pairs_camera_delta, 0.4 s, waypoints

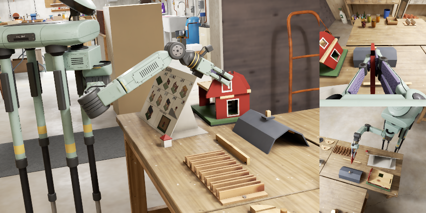R 264 -110 1639, 85 42 33, 25 23 -94, 8. Base. Camera 614, -7 -96 -26

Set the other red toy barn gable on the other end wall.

position x=+31 y=-93 z=+115 rotation rx=+0.2 ry=+0.5 rz=+0.0 grip=-8 | base forward=+0 left=+0 turn_left=+0.0
